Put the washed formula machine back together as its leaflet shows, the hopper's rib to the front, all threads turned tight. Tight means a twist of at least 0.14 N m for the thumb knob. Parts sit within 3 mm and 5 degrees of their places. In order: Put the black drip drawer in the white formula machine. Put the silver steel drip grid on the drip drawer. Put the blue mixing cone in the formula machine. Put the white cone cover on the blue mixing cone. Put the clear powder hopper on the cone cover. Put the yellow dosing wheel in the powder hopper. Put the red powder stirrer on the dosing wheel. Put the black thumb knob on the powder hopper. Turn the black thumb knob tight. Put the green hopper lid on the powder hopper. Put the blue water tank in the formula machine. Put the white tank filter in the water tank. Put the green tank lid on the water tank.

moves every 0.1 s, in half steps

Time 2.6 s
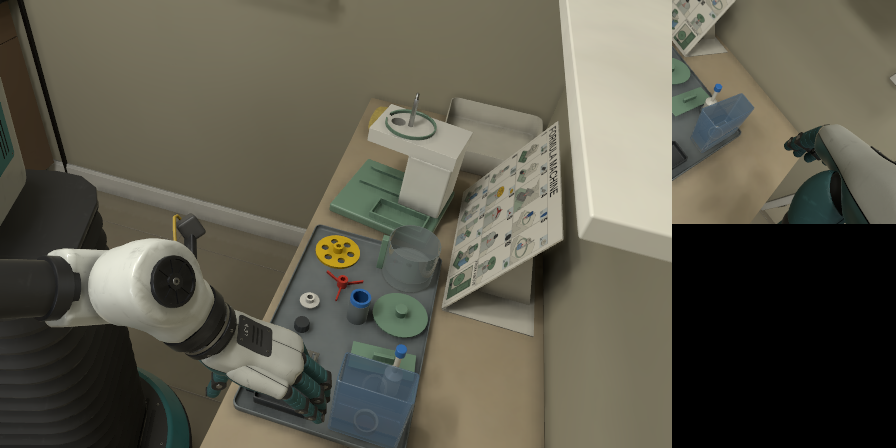C541 R493636335500600500600500504096t515488623i521606624m504606625r487607622l472604602e401556300

R499496503
B498504504
B493514514
R497496507 B487525523
B485529527
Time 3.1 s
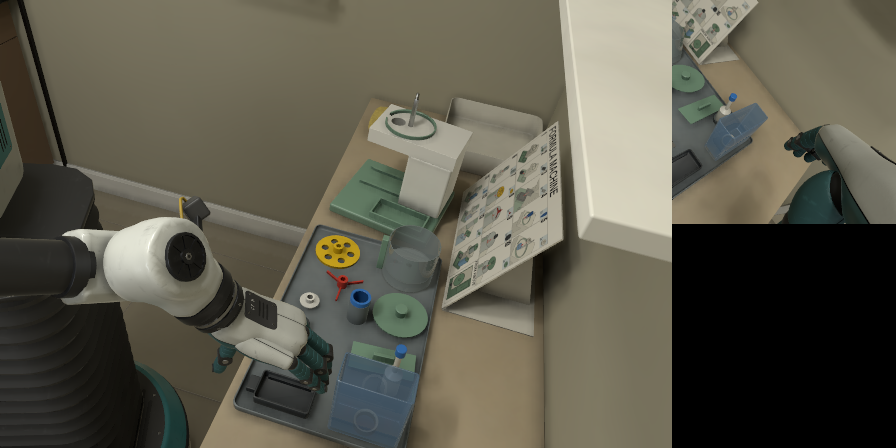C541 R493636347499600500600501509096t515488623i521606624m504606625r487607622l472604602e402556307

B487524523
B493513512
hold
hold
hold
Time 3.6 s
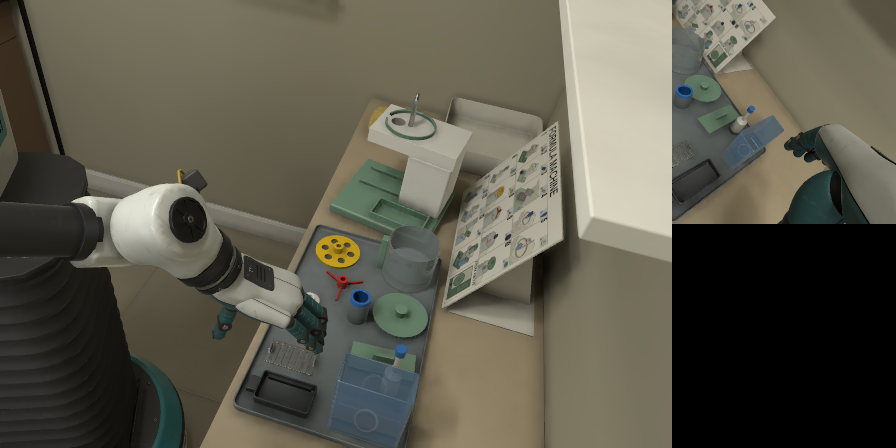C541 R492636355500600500599500512096t515488623i521606624m504606625r487607622l472604602e402557314

hold
hold
hold
hold
hold
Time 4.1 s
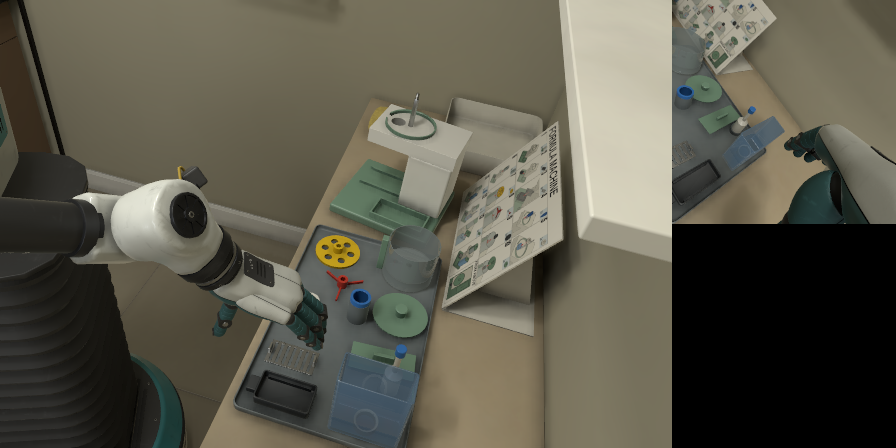C541 R492636357500600500599500512096t515488623i521606624m504606625r487607622l472604602e403556315

R500498500
Ri499500500m500495500r500499500
Ri497500500m500471496r500482501l500495503
Ri495500500m501447477r501452490l503467506
Rm502448460r502438461l507440489
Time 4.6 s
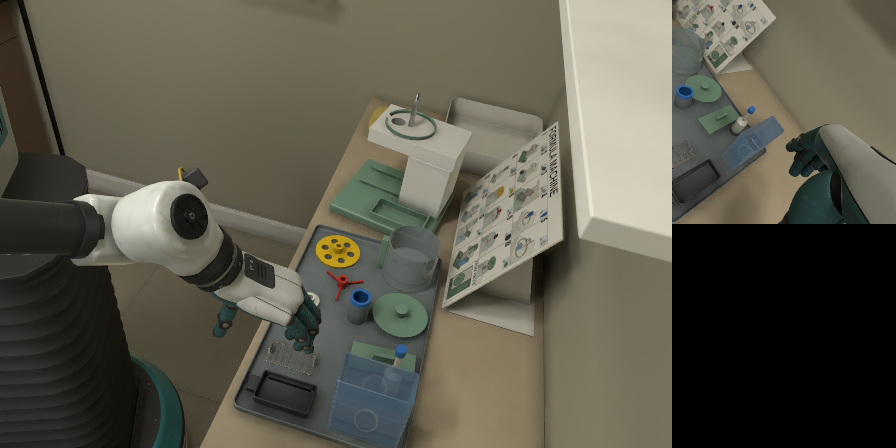C541 R492636357500600500599500512081t515488623i517605624m505563612r488570618l474582609e403556315

Ri497500500m502469456r502457449l507443460
Rr501483462l502471455
Rm500499489r501498481l500496471
Rm500500496l500502489
Rr500500495l501500496
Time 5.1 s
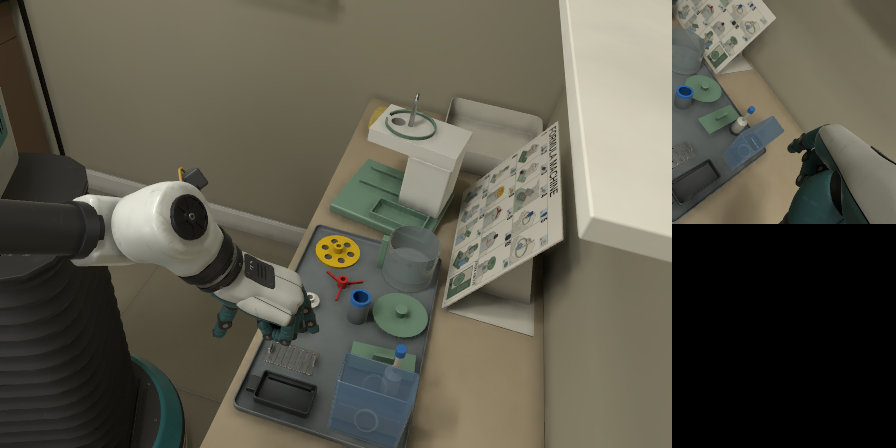C541 R492636356500600500599500512072t515488623i515605624m506544575r490540568l478539561e403556315

Rm500499499r500500498
R497498499499498498500
R498500497497496499500
R496504493497494499500
R496506490496492498500
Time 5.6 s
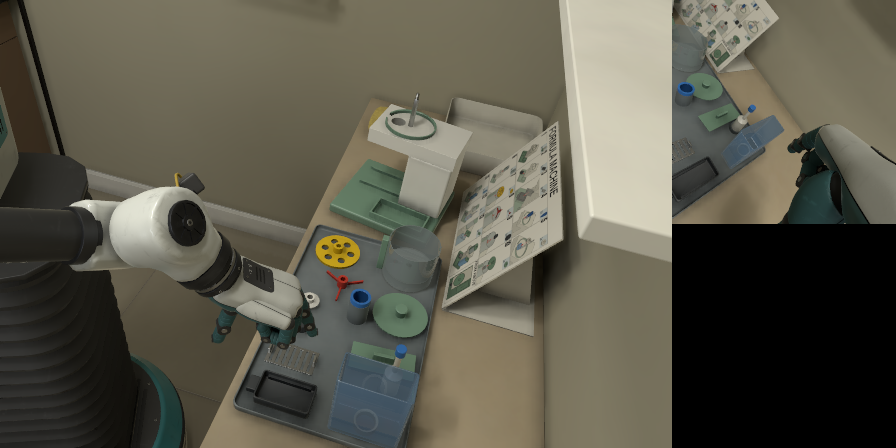C541 R491637355500600499599500515072t515488623i515605624m506543574r490540566l479539560e402558313

R495508489496490498500
R494508487493488497500
R493512485493488497500
R493516485493486497500
R492518484492484495500
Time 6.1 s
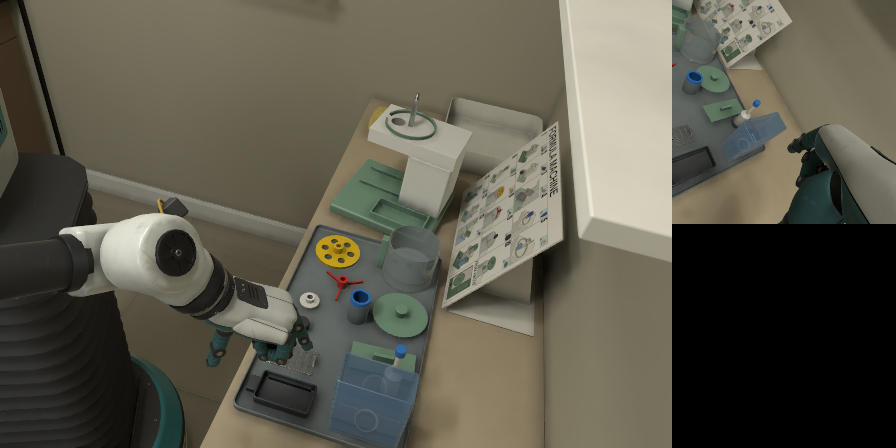C541 R490641350503600494596498527072t515488623i515605624m506543574r490540566l479539560e399570306

R492522484491482496500
R492526486491480496500
R493526488490478495500
R492530491490478495500
R491532494490476495500
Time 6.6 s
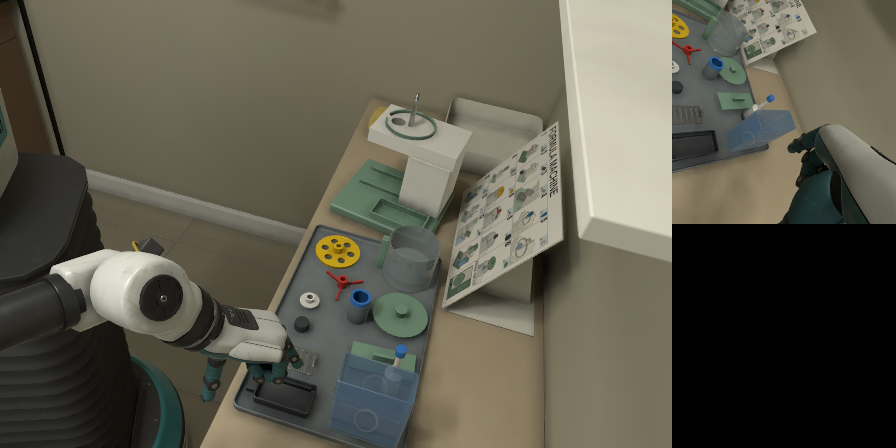C541 R489649346510599486589497545072t515488623i515605624m506543574r490540566l479539560e395590299

R492536498490476495500
R495536503489474493500
R495536508489474493500e490598506
R494538513490474495500e490606514
R494538518490474495500e492606521
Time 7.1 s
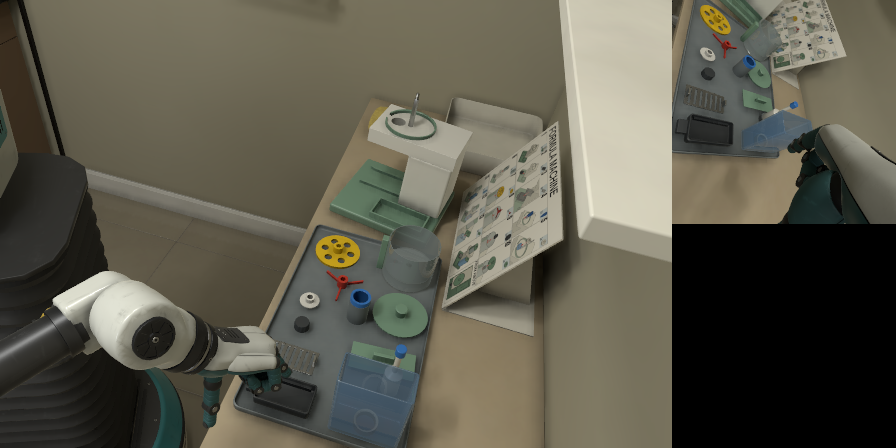C541 R487659347519596481576498565072t515488623i515605624m506543574r490540566l479539560e391617300

R497536521490472492500e495598526
R498534527490472492500e495592534
R497534530490472492500
R498532534493474493500
R499526536493474493500
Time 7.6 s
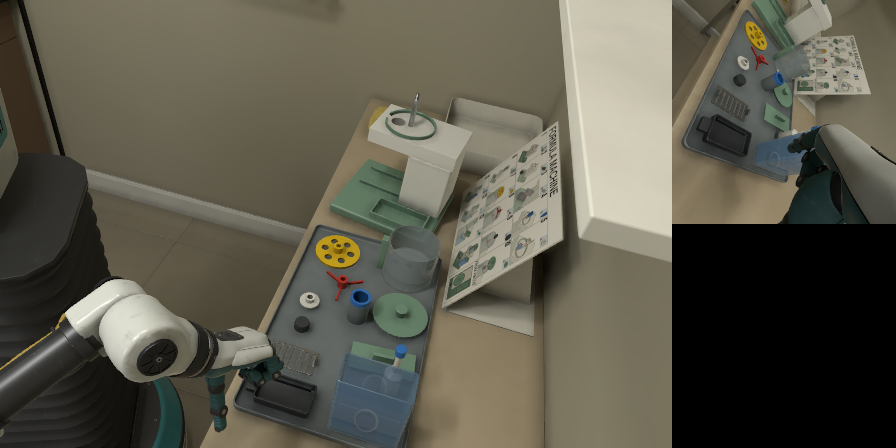C541 R487668354531593480558498582072t515488623i515605624m506543574r490540566l479539560e391642309

R500524538493476493500
R500522538493476493500
R500518538495478492500
R500514538495480492500
R499510536496482493500
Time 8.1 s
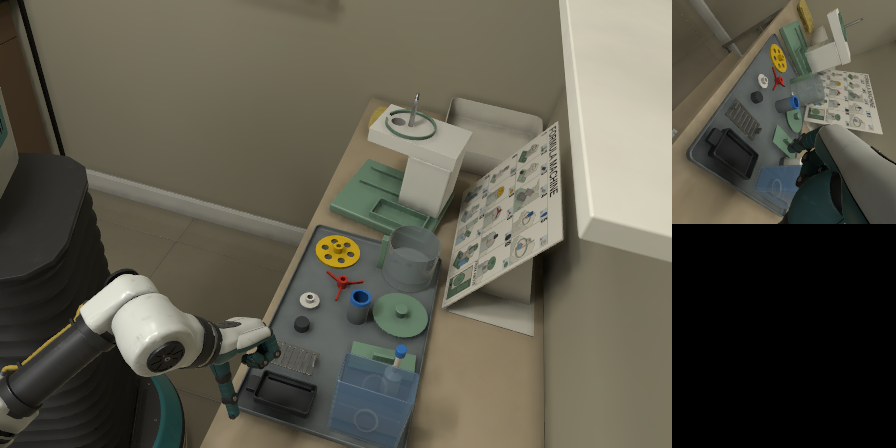C541 R488674363541589482540500592072t515488623i515605624m506543574r490540566l479539560e392659322

R500508533496484493500
R499506529499486494500
R499504524499488494500
R500502519498490497500
R500502514499494498500
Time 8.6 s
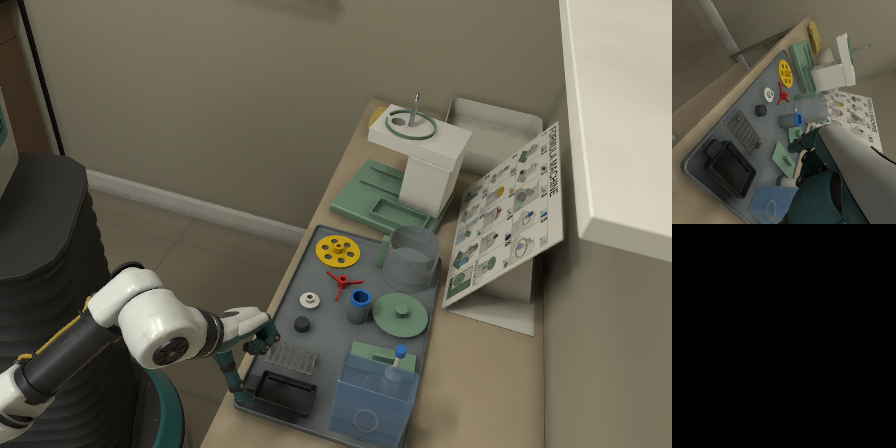C541 R488675369547587485529500596072t515488623i515605624m506543574r490540566l479539560e393666331

R499500510499496498500
hold
R499496503500500500500
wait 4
R499494506
hold
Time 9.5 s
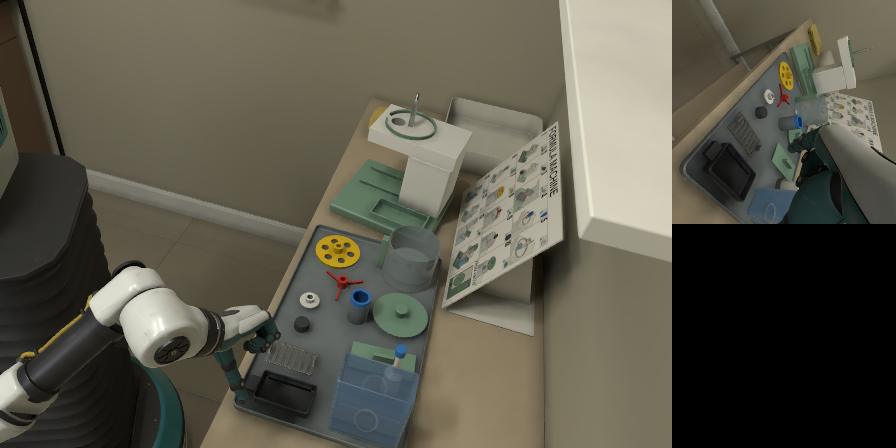C541 R488676370548587486529500596072t515488623i515605624m506543574r490540566l479539560e393667333

hold
hold
R495496515t500510501i500485501
R489498528503500501500t500512501i500484501
R485516533506500501500t500514501i500486501
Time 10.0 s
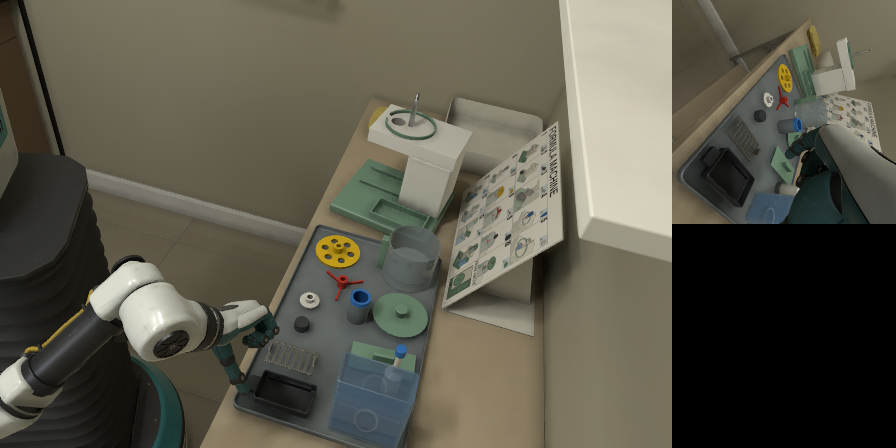C541 R487675373548587487529499596057t515496624i515592625m506543574r490540566l479539560e393670336

R484540531507500500500t500512500i500487500
R487562529t500513500i500487500
R493572526500500500500t500513500
R496568524496500500500t500510500
R497556518492500498500i500492499m500500499r500500499l500500499
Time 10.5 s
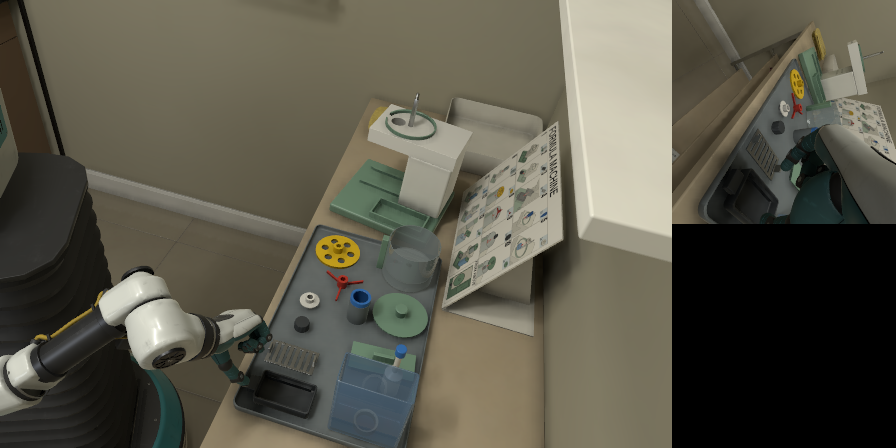C541 R485691380547587489529497596030t515515624i515577625m506543574r490540566l479539560e386679352

R499542513t500501500i500499500m501500500r500501500
R498528508t500506499i500493499m500500499r500500499
R499514506t500501500i500503501m500500501r500500501
hold
Rt500498500
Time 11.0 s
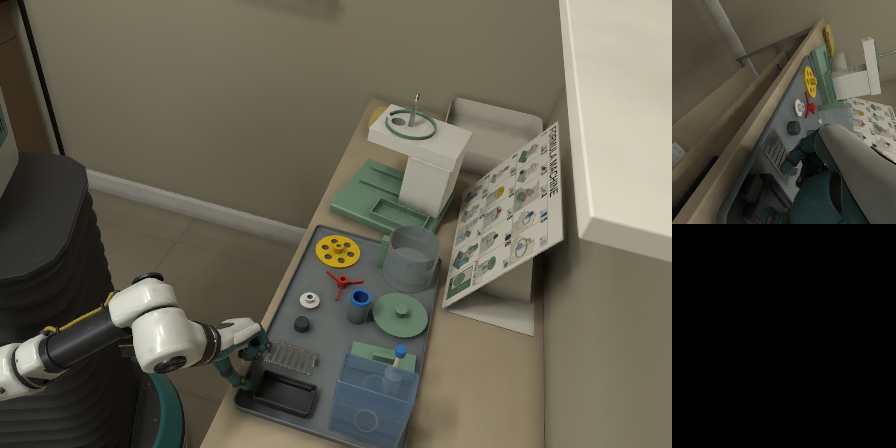C541 R485698381548587486528499596025t515519624i515575626m506543574r490540566l479539559e383681359

hold
R499498503t500501500i500498500
R500508500t500506500i500494499m500500499r500500499
R500520500t500503500i500497499
R500530500t500505499i500495499
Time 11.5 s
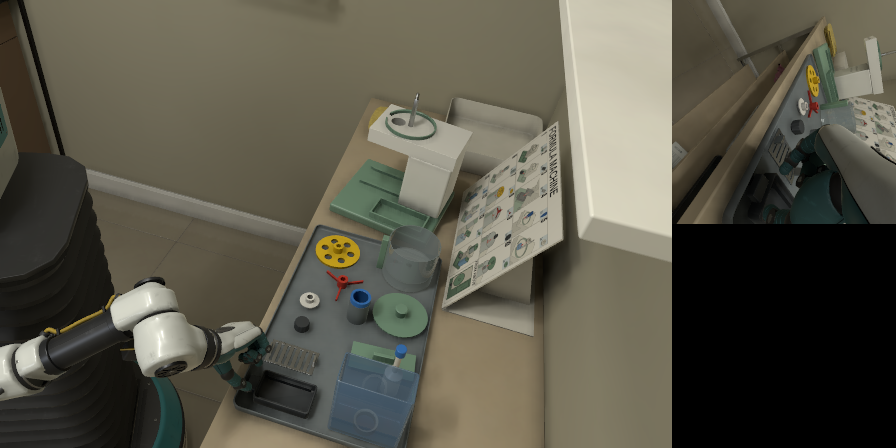C541 R485701381548587486528499596021t515522624i515572625m506543574r490540566l479539559e383681359

R498532501t500499500i500501500
R499526503497500499500m500500501
R499518503
R499508503
hold
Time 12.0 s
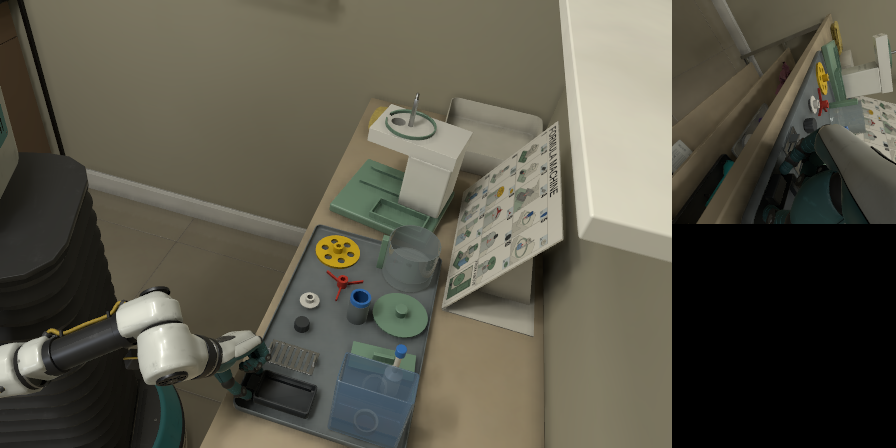C541 R485707381548586485528500596022t515521624i516573625m506543575r490540566l479539559e381682362

hold
Rt500505500i499497500
hold
Ri500497500
Rt500504500i500496500
hold
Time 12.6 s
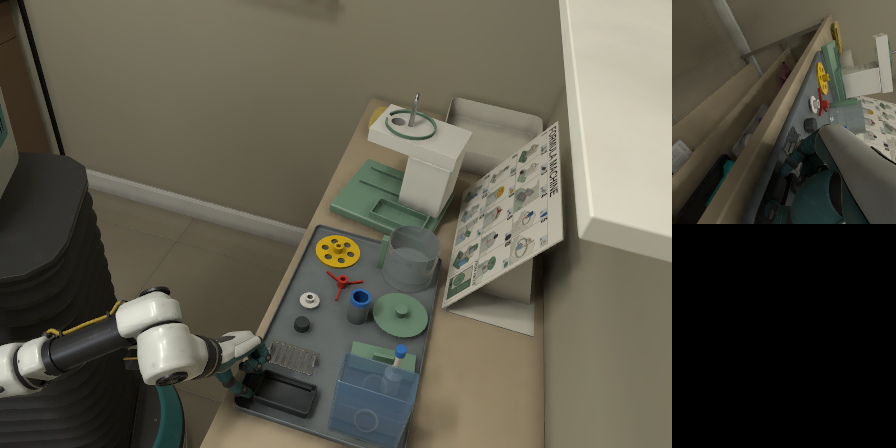C541 R485707381548586485528500596015t515526624i515569625m506543575r490540566l479539559e381682362

Rt500503500i500496500
Rt499500500i500499500
Rt500505499i501495499m500500499
Rt501511497i502489497m500500497r500500497l501500498
Rt502514496i502487496
Rm500500497r500500497l501501497
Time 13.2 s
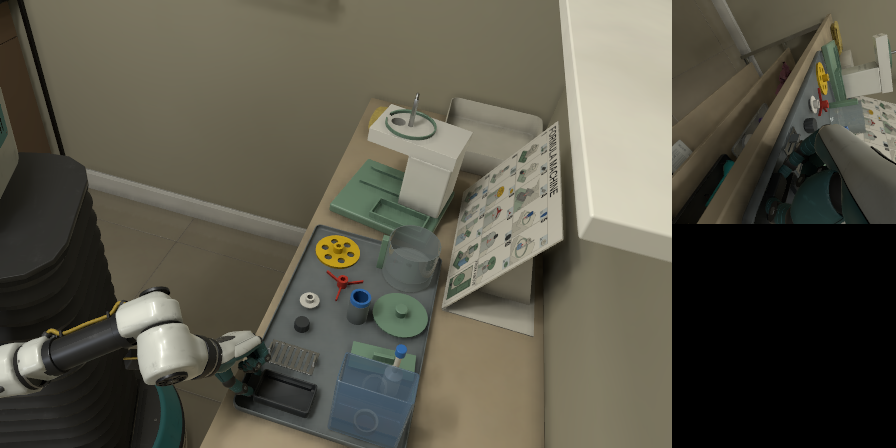C541 R485707381548586485528500596011t515529624i516567625m506543572r490540564l479539558e381682362

Ri501487497m500500497r500500497
Rm500500497r500500497l501500498
Rt501513497m500500497r500500497l500500498
hold
R498494501m500500497r500501497l500500498
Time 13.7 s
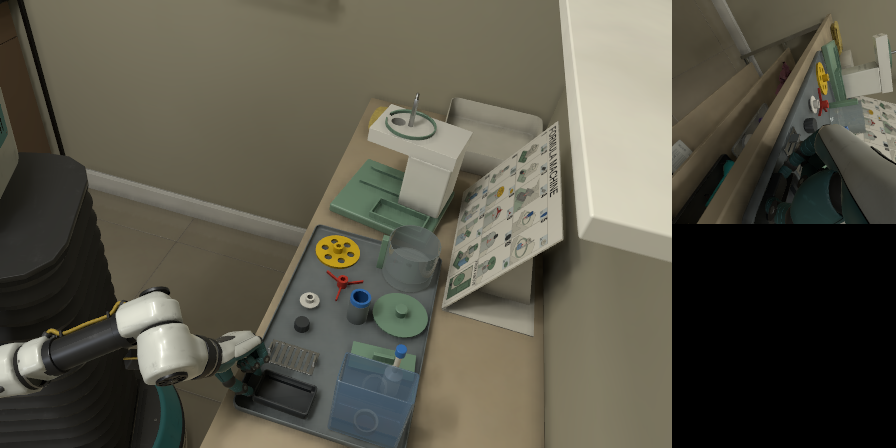C541 R485707381548586485528500596011t516529624i515567625m506543568r490540560l479540554e381682362

R498482501
R498464504m500500497l500501498
R496442512503498498500
R492424521506496494500m500501498r499501499
R500416533506492491500
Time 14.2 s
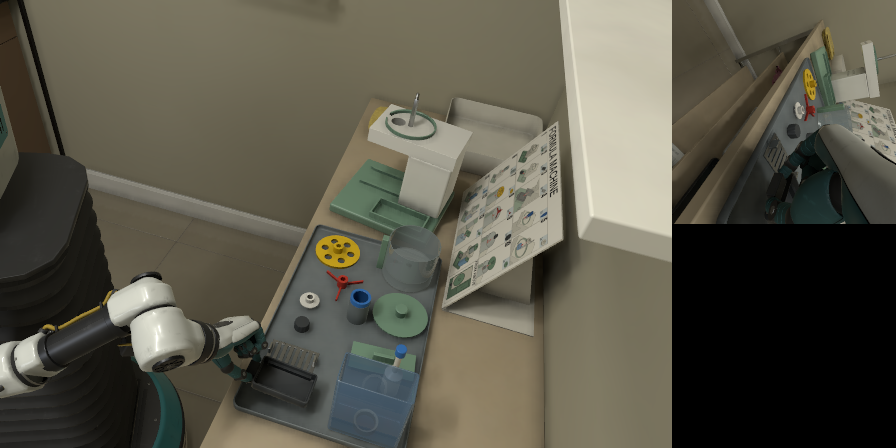C541 R484696383550586488527498596011t516529624i515567625m507544564r490541557l478541552e382681360

R512416546506490491500m500501499r500501499l500501499
R534432554506492494500
R555452558501496497500
R572472552496498500500r500501499
R578484546493500504500
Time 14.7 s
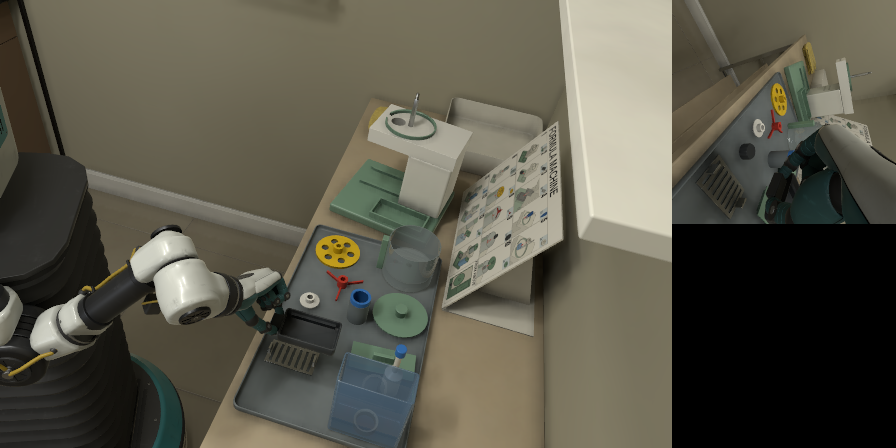C541 R495681396554584493522495598012t516529624i515567625m507545563r490542556l478542551e399681378

R571488534493500504500
R558486525495500503500
R542484514
R529484508498502501500
hold
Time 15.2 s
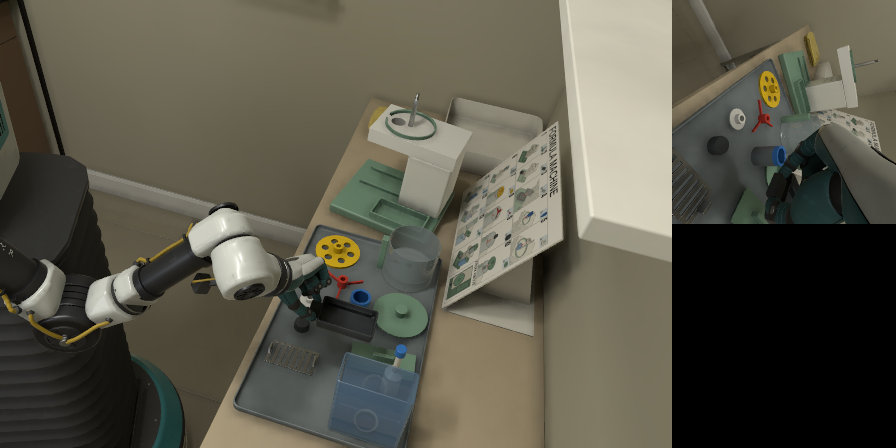C541 R509679401551585489522499598012t516529624i515567625m507545563r490542556l478542551e414674388

R502494503
hold
R498496501501500497500
hold
hold
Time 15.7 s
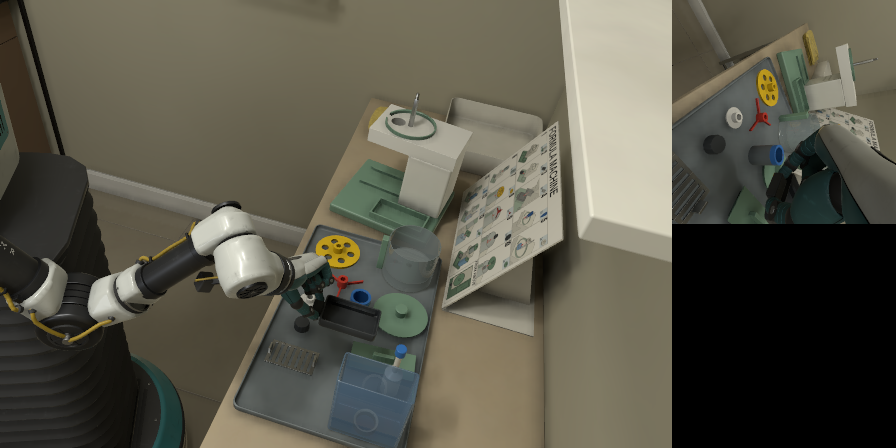C541 R510678402552585489522499597012t516529624i515567625m507545563r490542556l478542551e414674388

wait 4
R496496500
hold
hold
hold
B500503501
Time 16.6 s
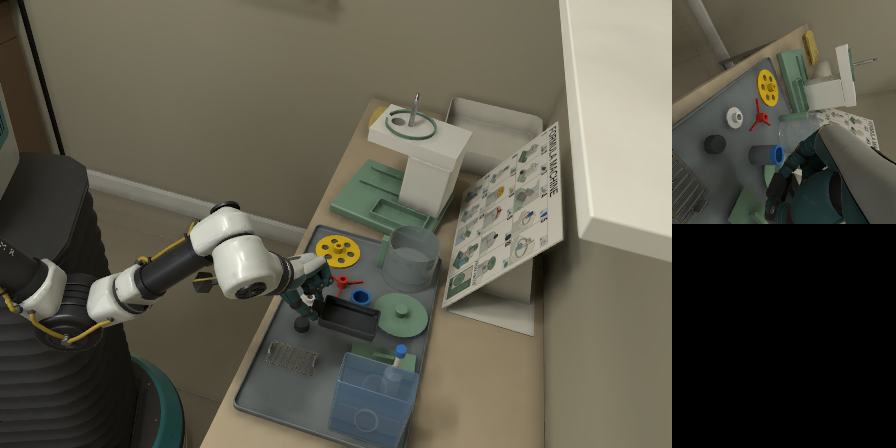C541 R510678401552585489522499597012t516529624i515567625m507545563r490542556l478542551e414674388

B501510502
Rt500513496r499501500 B502520504
B503530506
R499496510 B504540507
B504549509
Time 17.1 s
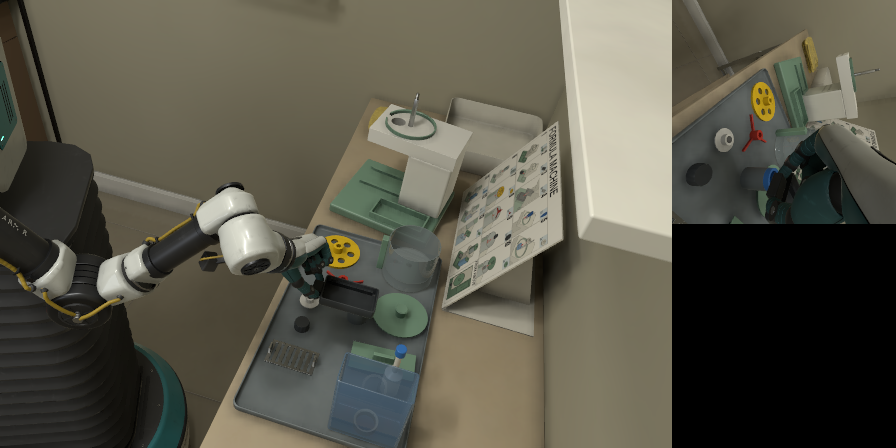C541 R510678416552585490521499598012t515529624i515567625m507545563r490543556l478542551e414674402

B505557511
B506562512
B506565512
B505567513
B505568513
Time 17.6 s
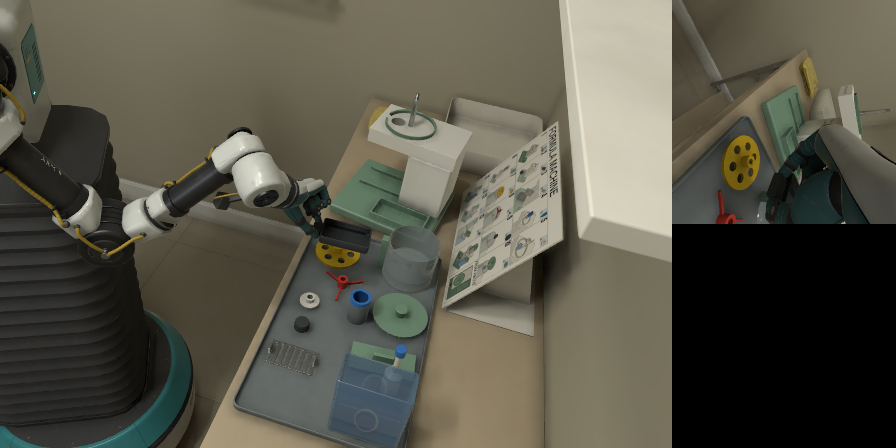C541 R509679456552585492516499599012t515529624i515567625m507545563r490543556l478542551e414674437

B506567513
B506564513
B505559512
B504553510
B504545508
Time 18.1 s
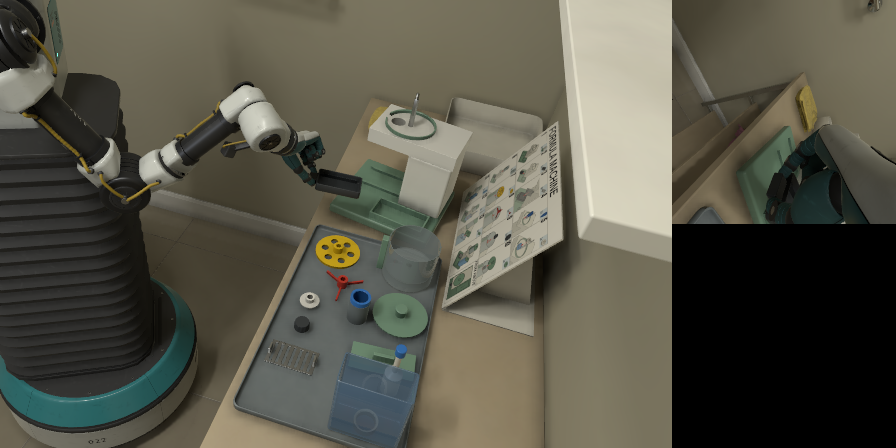C541 R505678496553585494512499599012t515529624i515567625m507545563r490543556l478542551e412674472

B503536507
B502526505
B502515503
hold
hold
